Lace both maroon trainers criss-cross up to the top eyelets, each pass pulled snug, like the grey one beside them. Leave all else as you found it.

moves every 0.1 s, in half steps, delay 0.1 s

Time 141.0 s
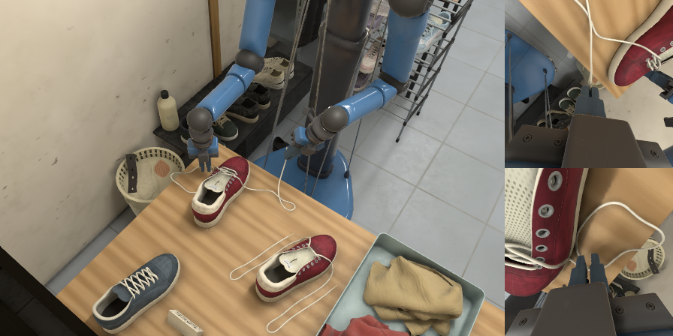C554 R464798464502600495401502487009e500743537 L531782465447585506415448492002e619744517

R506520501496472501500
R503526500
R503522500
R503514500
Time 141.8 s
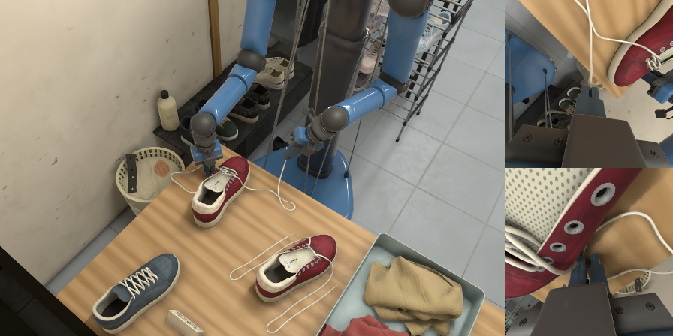C554 R467805464503600493406500466009e502744540 L531782465447585506415448492002e619744517

R507502502
R502506499
R502506499
R502504499500500500491
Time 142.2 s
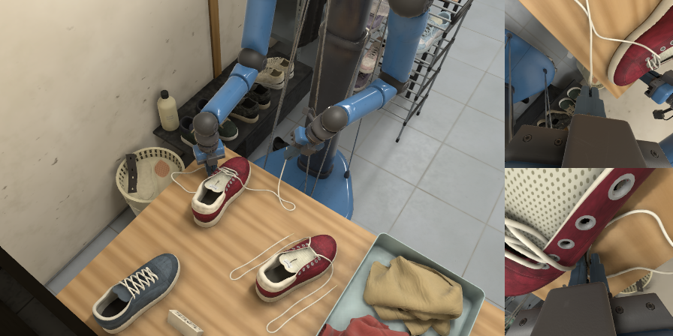C554 R468806465503600493406500466009e502744540 L531782466447585506415448492002e619744517

R500504500
R500502500
hold
hold
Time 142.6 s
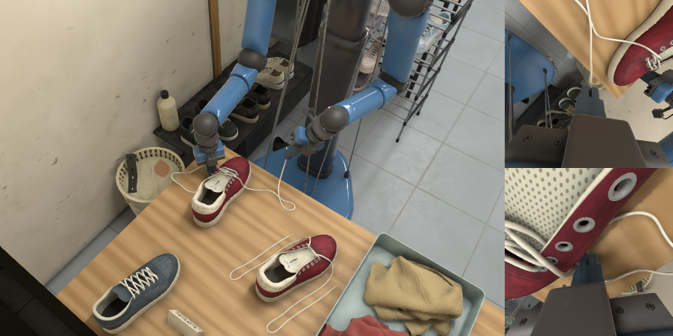C554 R468806465503600493406500466003e502744540 L531782466447585506415448492002e619744517

R496498498
R490496497
R486488495
R485480494
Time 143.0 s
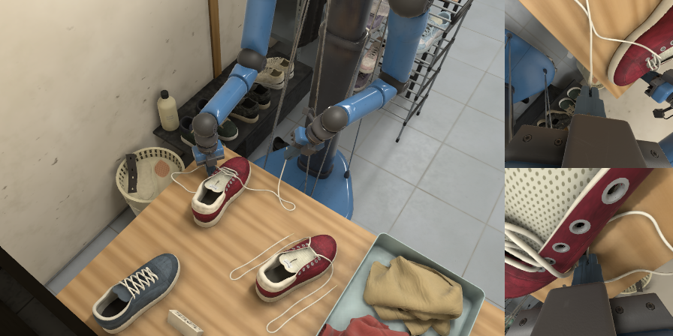C554 R467806464503600493406500466003e501744540 L531782465447585506415448492002e619744517

R486470495
R492464499
R496476498
R499492498
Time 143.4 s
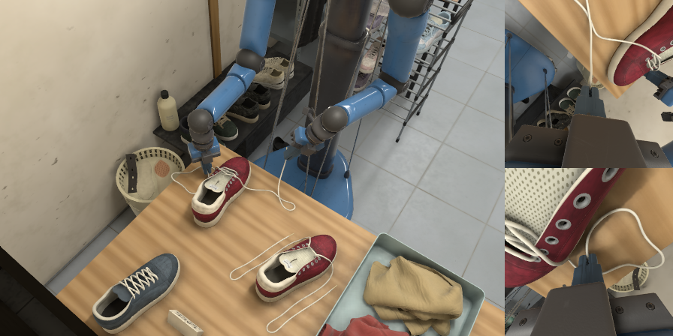C554 R464800464503600493406500466003e500744538 L531782465447585506415448492002e619744517

hold
hold
R498488501500514500500
R496472505500530500500
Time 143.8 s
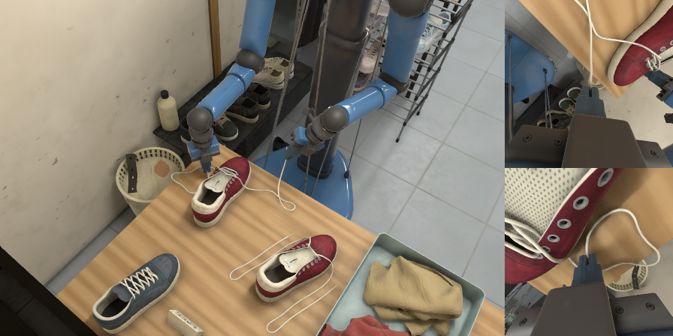C554 R464798463502600493405500470003e500744538 L531782465447585506415448492002e619744517

R495458506500548500500
R493448508498562501500
R492444509498570501500
R490444507497572500500
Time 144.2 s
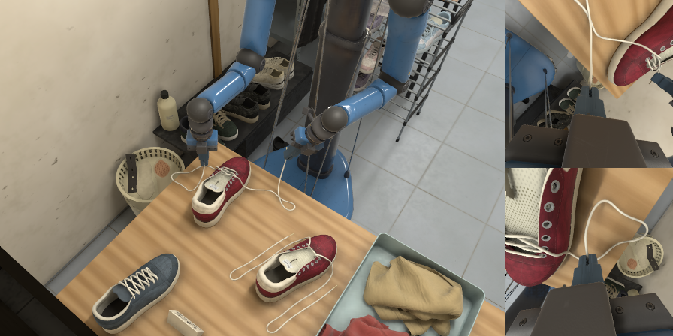C554 R462789465499600492400499506003e500744539 L531782465447585506415448492002e619744517

R492448506497572500500
R494456505497572502500
R497468500496570505500
R502480496495570506500
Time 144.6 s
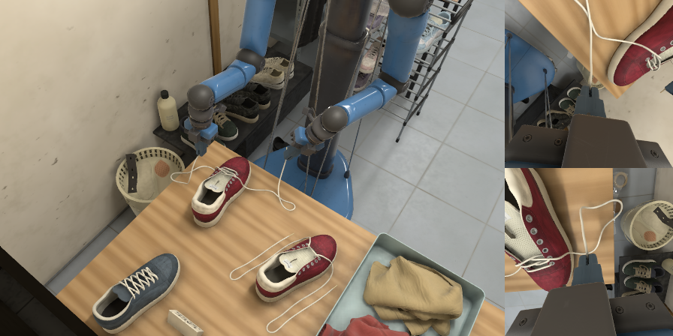C554 R461778466493599491418499558003e500744539 L531782465447585506415448492002e619744517

R507490492493570510500
R510500490491570512500
R510506487488570514500
R510508487485568516500
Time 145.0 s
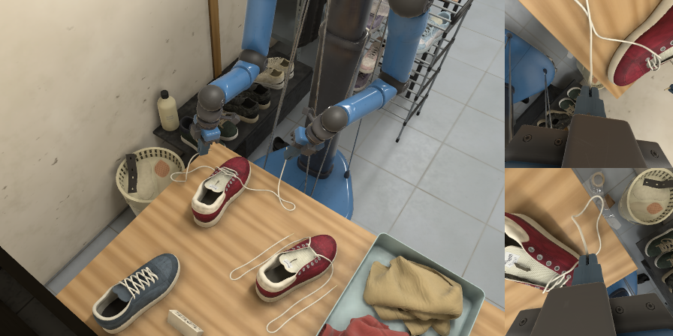C554 R463777464479597493466499594003e503744539 L531782465447585506415448492002e619744517

R510508487482566516500
R510508487476566515500
R510508487472566516500
R510506487469562516500
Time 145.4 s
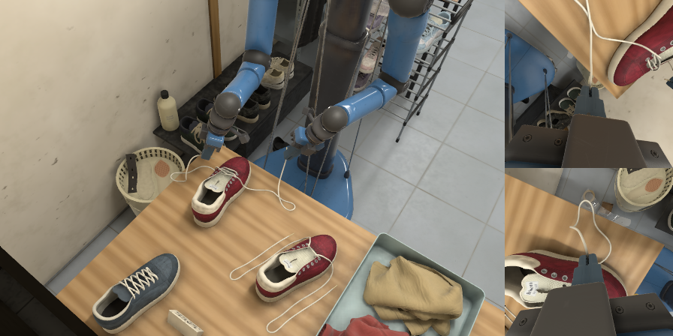C554 R465779461465593492509512599003e506745540 L531782465447585506415448492002e619744517

R510506487468558514500
R510506487467552512500
R508506491474538509500
R504504495482524506500
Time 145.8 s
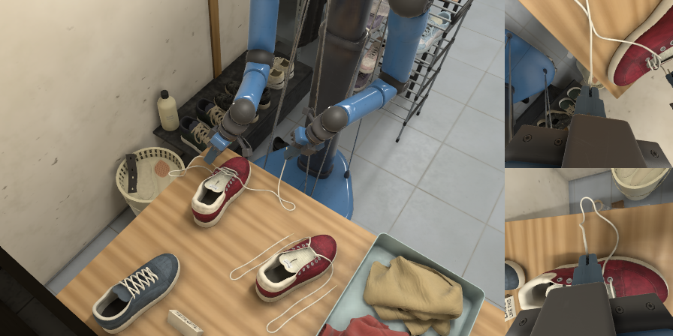C554 R467780458450586488546538580003e509745543 L531782465447585506415448492002e619744517

R502500499
R502500499497504500500
hold
hold
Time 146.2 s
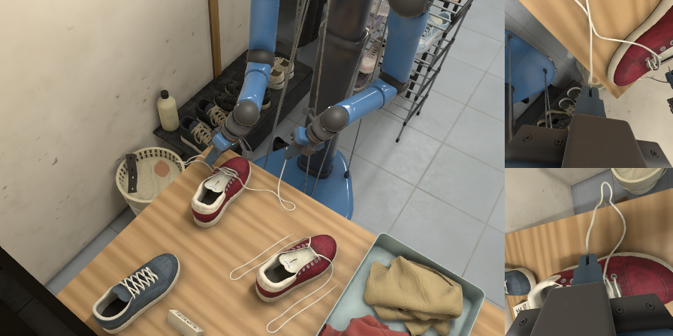C554 R467780458449585487550542576003e509745543 L531782466447585506415448492002e619744517

hold
hold
hold
hold
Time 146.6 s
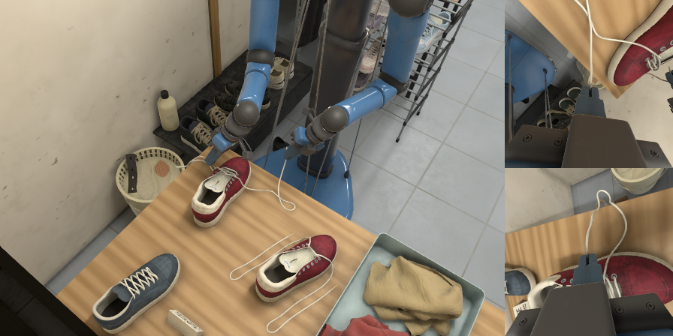C554 R467781458449585487550542576003e509745543 L531782465447585506415448492002e619744517

hold
hold
hold
hold
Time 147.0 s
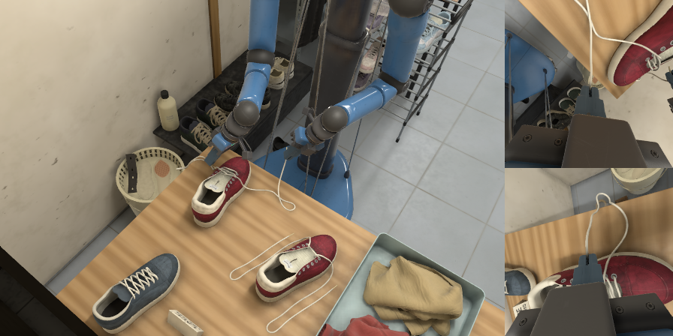C554 R467781458449585487550542576003e509745543 L531782465447585506415448492002e619744517

hold
hold
hold
R501498502507504510500
R504498502513510518500
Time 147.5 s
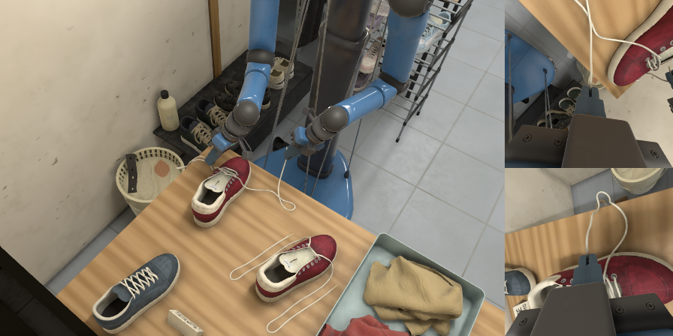C554 R467780458446584490550541576003e509745542 L531782466447585506415448492002e619744517

R504498499516512521500
R506498498516512521500
R507498500516512521500
R504498499514512519500
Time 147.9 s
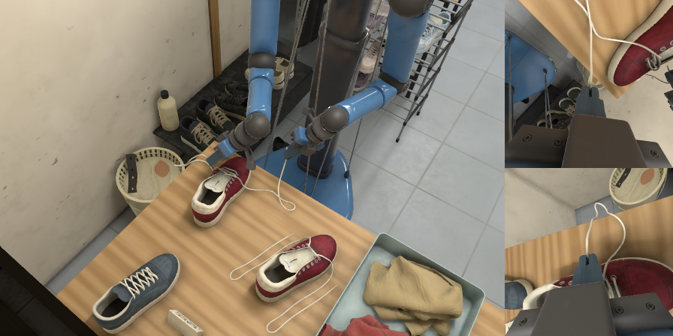C554 R469780458433574505550540576003e511743535 L531782465447585506415448492002e619744517

R503500498508506511500
R502506496
R500506497
R500506497
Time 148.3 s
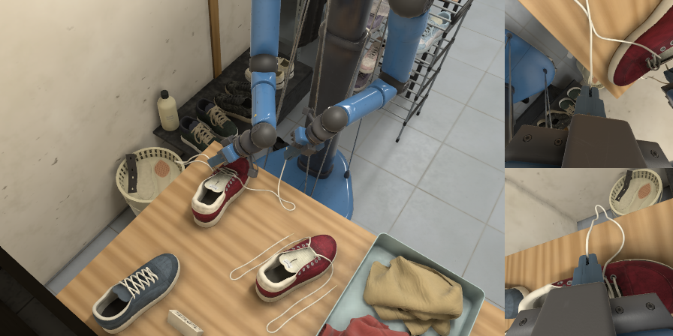C554 R469781457430571510551540577003e511742532 L531782465447585506415448492002e619744517

R504504495
R505504494
R504506495495498494500
R504506495492494489500
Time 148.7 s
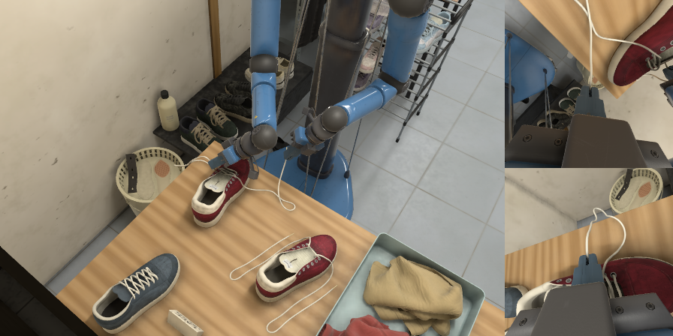C554 R470782456430571509551540577003e511742531 L531782465447585506415448492002e619744517

R504506495492494489500
R504506495494496492500
R504504495
R505504494498498497500
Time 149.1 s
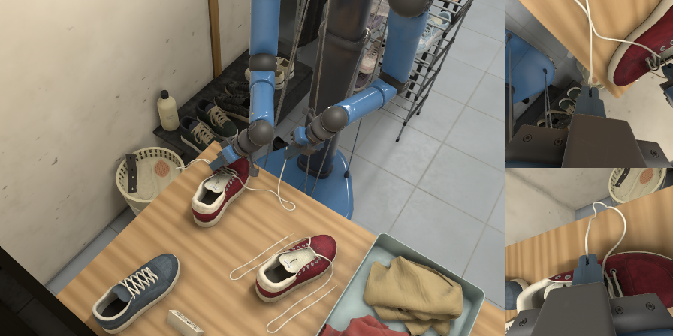C554 R470783455435576503551540576003e511743533 L531782466447585506415448492002e619744517

R501506494492492489500
R497504500486488481500
R497504502489492486500
R498502501
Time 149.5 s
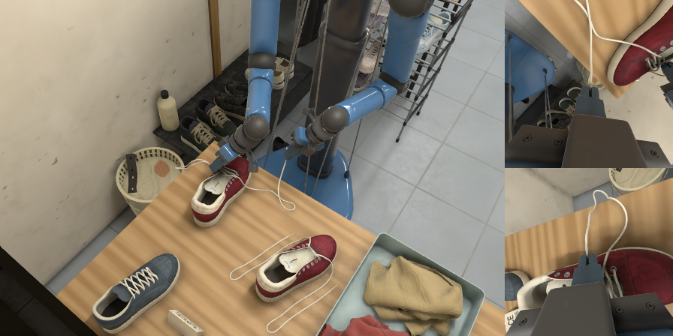C554 R470784454443582493550541576003e510744538 L531782466447585506415448492002e619744517

hold
R500500500502500499500
hold
hold
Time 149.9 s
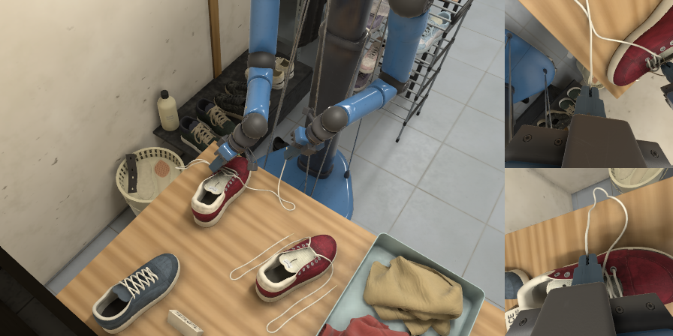C554 R470785454444583493550540576003e510744538 L531782465447585506415448492002e619744517

R500500500500500500510
hold
hold
hold
R501496502
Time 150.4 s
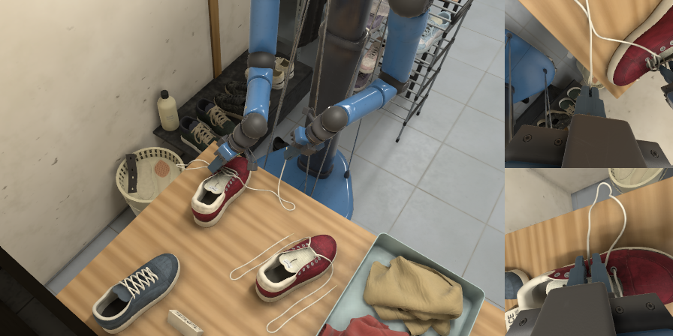C554 R470784454444583493550540576013e510744537 L531782466447585506415448492002e619744517

R501480512502498499500
R499464526505492494500
R493460548514476479500
R486464568522456466500 L499498498500500497500
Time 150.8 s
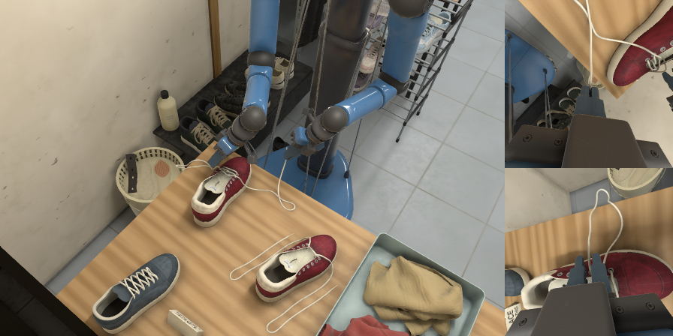C554 R470778460451587493546532583013e509745541 L531782465447585506415448492002e619744517

R482466576520442463500 L488488491502494489500
R482470576514436465500 L477478482503488480500
R484480575508432467500 L462464469502474469500
R487492572500430467500 L450456457497458460500
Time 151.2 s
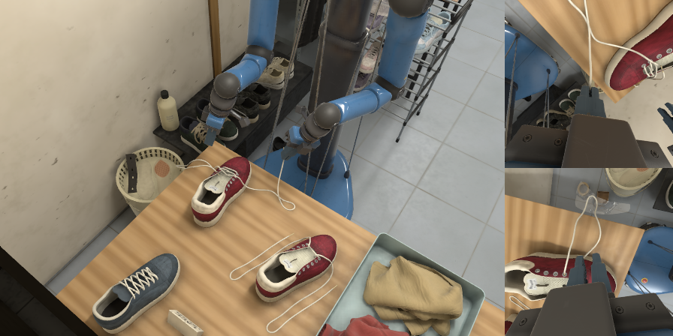C554 R467772477481597486508515599013e508746552 L526777461460591502410461482002e610746507

R491508572491430464500 L443462455493444460500
R494524572482432463500 L441478459490436467500
R499536568471442464500 L444494465488434474500
R503542560464454469500 L447508470482436479500
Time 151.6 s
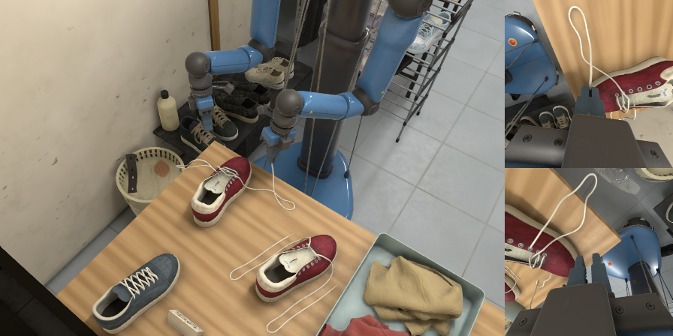C554 R465776492518594472466533588013e511747559 L513772452488598484420481443002e587745494

R503532543467470480500 L448518471475436484500
R502520526476484488500 L447526473470438487500
R501510512486492495500 L447530473465444494500
L451528475463452498500
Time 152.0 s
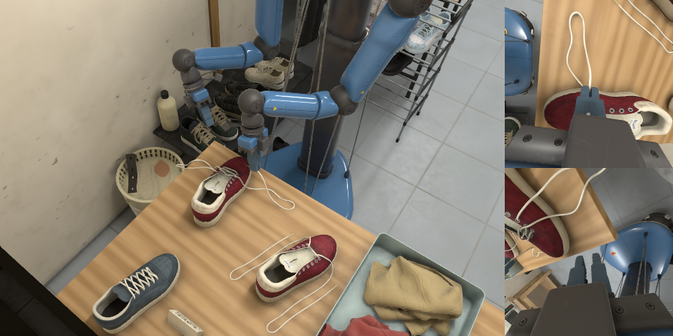C554 R466781499533585459459552574013e514747561 L503777447509593465447475419002e573742491

L464522482470466500500
L477514490481480502500
L489506496491492502500
L499502498496498501500
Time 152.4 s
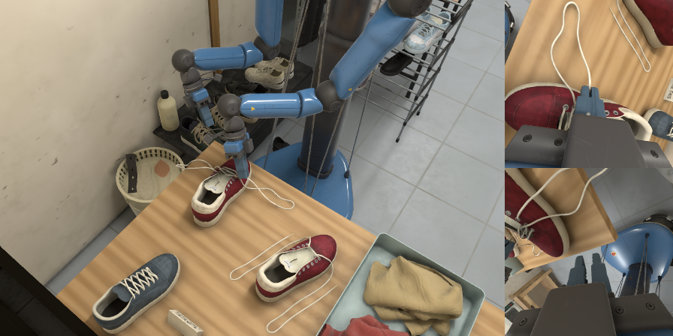C554 R465781499533585458458553574013e515747562 L496781443519585451466459416002e562737491

L502500499
hold
R500500500
hold
hold
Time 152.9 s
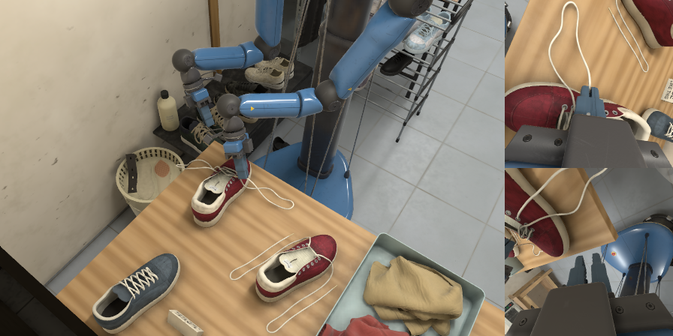C554 R466781499533585458458553574013e515747562 L496781443519585450466458416002e562737491

L501498502494492489500
L502496503490484480500
L501496504488482474500
L498496504488482474500
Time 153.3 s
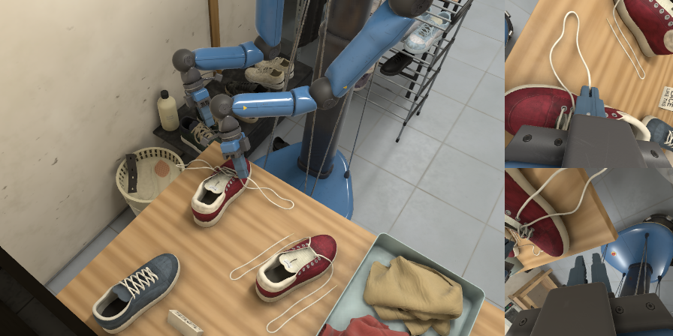C554 R466781499533585458458553574013e515747562 L496780443531579448468457415002e557735491

L498496504486482475500
L500496503488484477500
L500500503492490486500
L498504501
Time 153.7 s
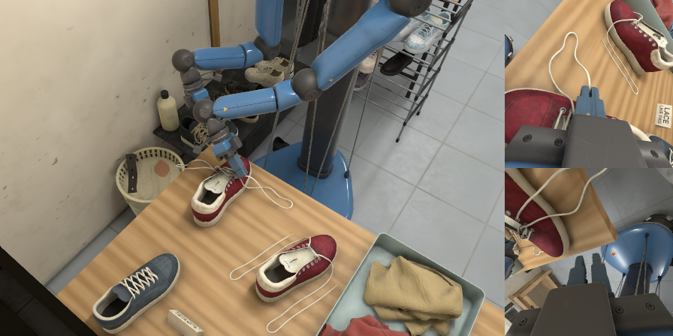C554 R465782499533585458458553574013e515747562 L496780444552566446471454416002e542723490

L497508500
L496506498
L494504499
L493506500501502502500
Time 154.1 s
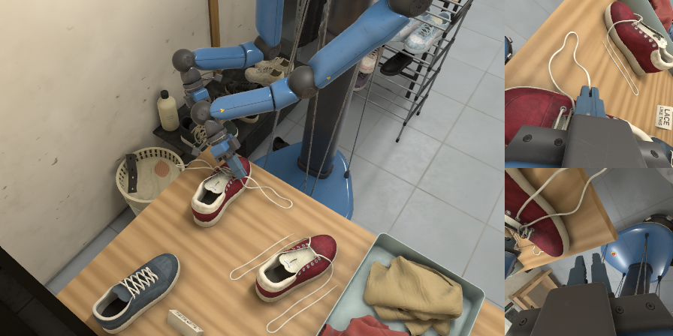C554 R466781499533585458458553574013e515747562 L495781444552566446471454416002e540722490

L493508500504506509500
L493508500506508515500
L494506499504506512500
L494504499502502506500
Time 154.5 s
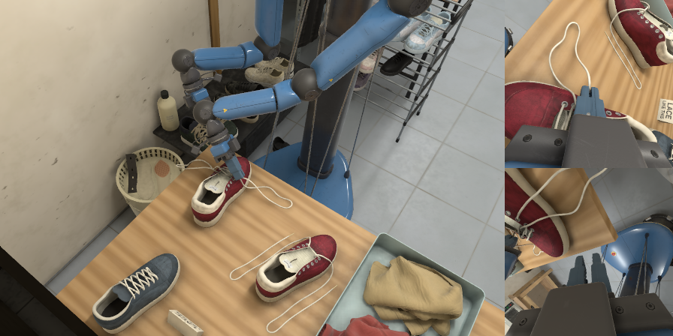C554 R466782499533585458458553574013e515747562 L493783444545571446471455416002e543725490

L493504500
L490506500502502503500
L494506499505508514500
L500506497510512523500
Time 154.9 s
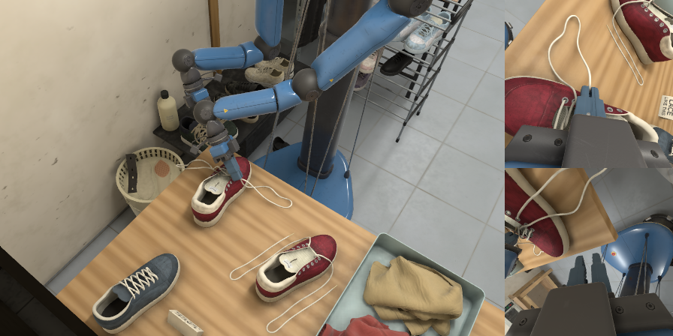C554 R465782499533585458458553574013e515747562 L491784444541574447471455415002e544725490

L503504498508508517500
L503502498502502506500
hold
hold
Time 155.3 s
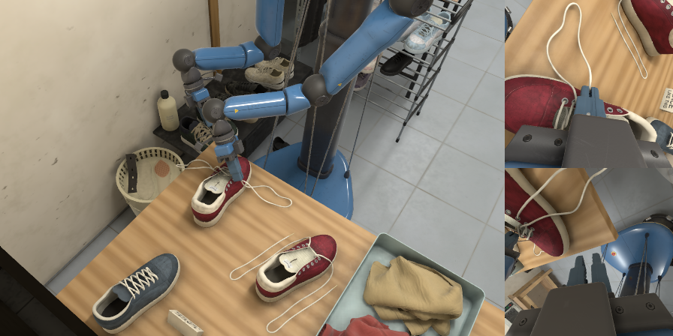C554 R466781499533585458458553574013e515747562 L492784443531580448472456415002e551731490

hold
hold
hold
hold
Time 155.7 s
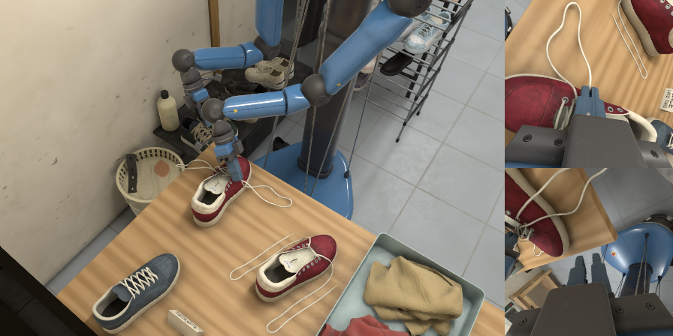C554 R466781499533585458458553574013e515747562 L492785443532579448472456415002e551731490

hold
L500500500500500500510
hold
hold
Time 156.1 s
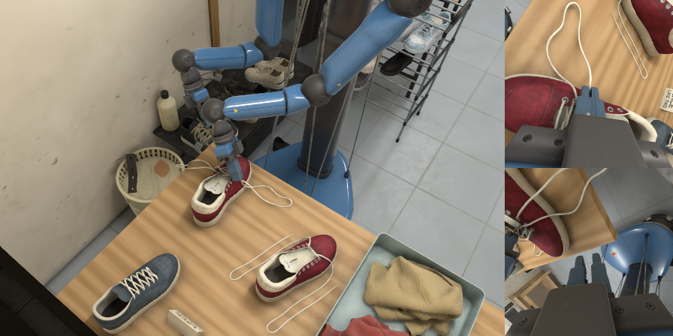C554 R466781499533585458458553574013e515747562 L492784443531579448472456415007e551731490

hold
L506492505503502500500
L514472512507504500500
L528460517516514501500
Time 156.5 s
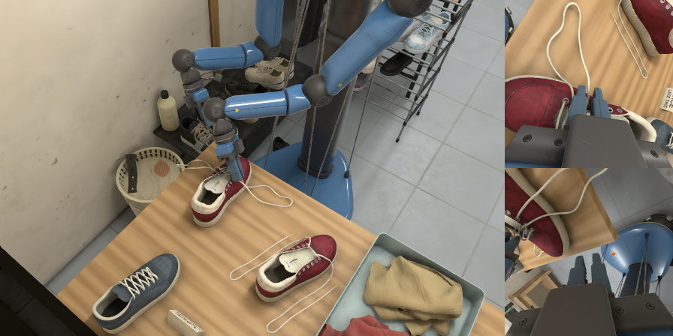C554 R466782499533585458458553574013e515747562 L493782445531581450470458414012e553732491

L542464519531530504500
L552472519542542506500
L559472518543554510500
R502498499503500500500 L563472520540564517500
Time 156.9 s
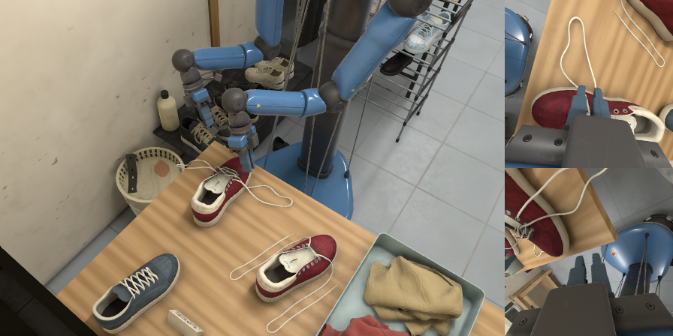C554 R466781499533585458458553574013e515747562 L504775449513594467446479419012e570740491

R499490488512506506500 L565478523534570522500
R498478474524516512500 L565486526528574524500
R501464454532530523500 L564498529520576530500
R503452435534538539500 L564512532514576535500
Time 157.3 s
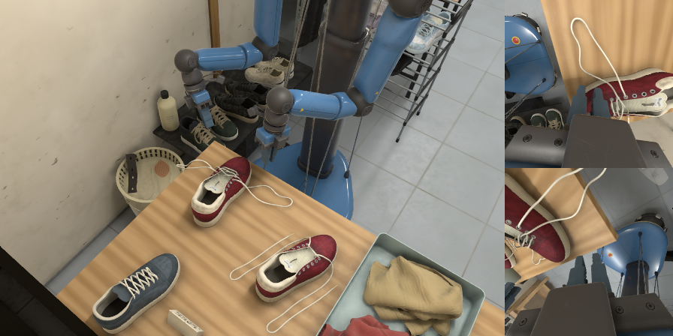C554 R465777493520593470464536586013e512747560 L518772455482598490413479455012e593746496

R511456422523512550500 L564532535507568540500
R523470418509472551500 L559546535504554542500
R528488431503442543500 L544540532500536537500
R527502447502426533500 L527526522498520527500
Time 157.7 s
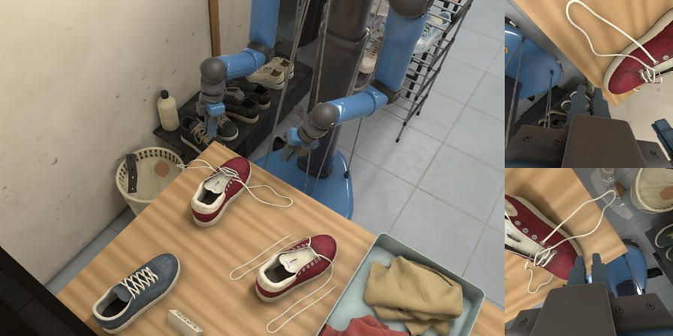C554 R470770476487597479443510582013e509747554 L530779462452588507412453491012e614745512

R525510456506420525500 L512514513498510514500
R523512460508420524500
R524512459508420524500
R527512460509420526500
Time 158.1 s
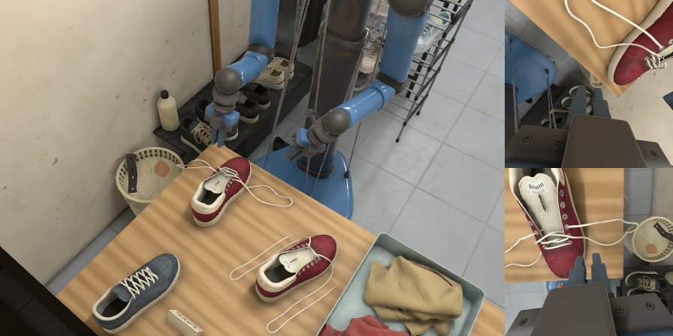C554 R475773467482595475406492534013e509747552 L532781464447585508415447496012e616744517

R528510461509420526500 L502500499
R527510462509420526500
R526510461510420527500
R526512461510422527500
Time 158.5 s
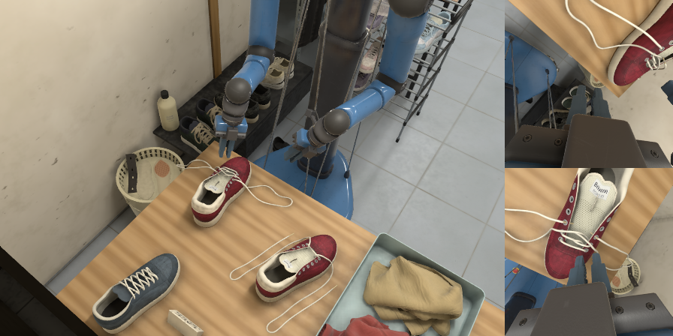C554 R481775458480593471408472474013e509746549 L532781463447585508415448495012e616744516

R526510461510422527500
R524510462512422529500
R522510466509430526500
R521508472507440522500
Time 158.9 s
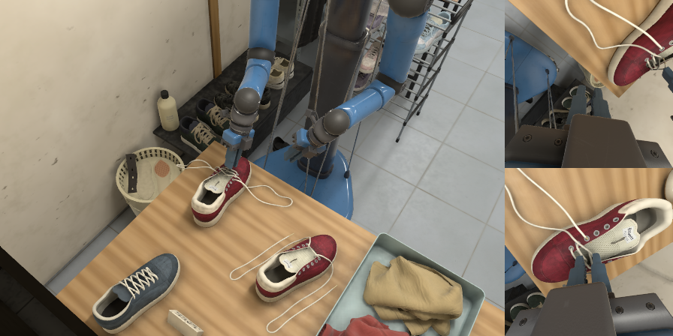C554 R486777451479592467439461431013e510746546 L532781463447585508415448495012e616744516

R516504481505456516500
R509504488503472510500
R505502494502486506500
hold
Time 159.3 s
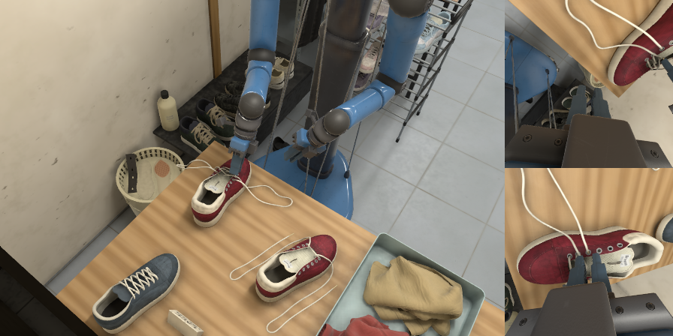C554 R489779447479591464467459415013e510746545 L532781463447585508415448495012e616744516

hold
R485504496500504500497
R471508492500506500500
R462510489500506503500
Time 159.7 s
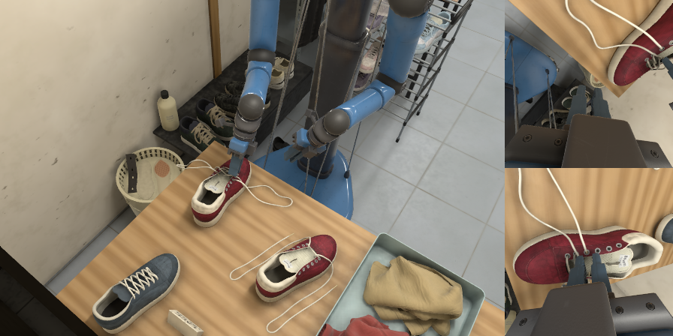C554 R487779446478591465466459415013e510746544 L532781463447585508415448495012e616744516

R459512486500506503500
R473516488
R491518492500502500500
R504516502
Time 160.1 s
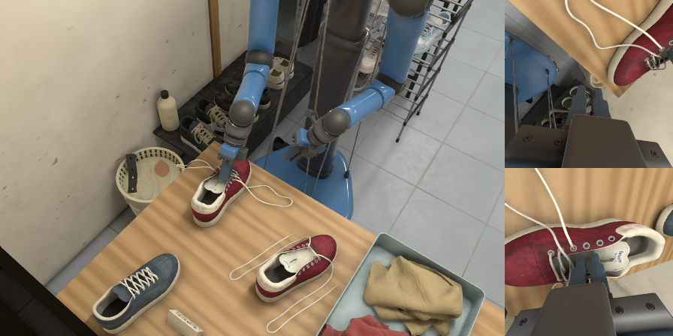C554 R480783443476591465464459416009e508745541 L532781463447585508415448495012e616744516

R508512511
R508508517
R505508514
R502510506
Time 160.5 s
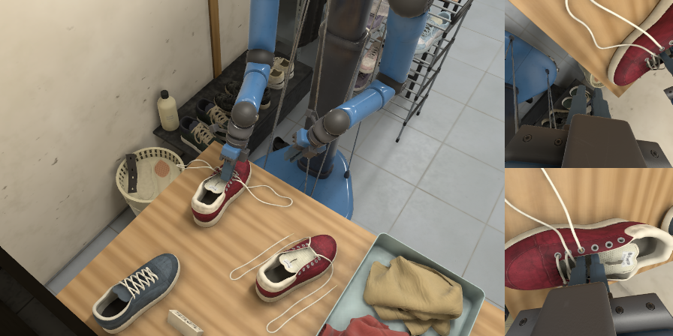C554 R482785446476591465464458417009e509745544 L532781463447585508415448495012e616744516

R500512497
R499510496
R500506497
hold
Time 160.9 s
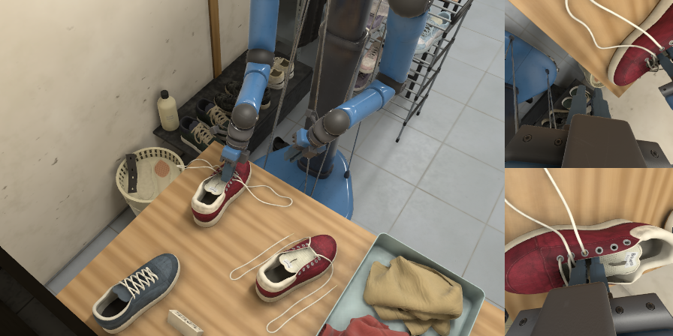C554 R482787445476591465464458417009e509745544 L532781463447585508415448495012e616744516

hold
R500500500500500500491
hold
hold
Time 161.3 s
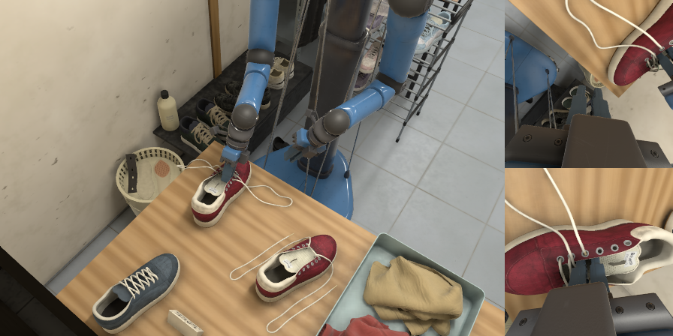C554 R482788445476591465464458417009e509745544 L532781463447585508415448495012e616744516

hold
hold
R497500500
R494500499
R493502500
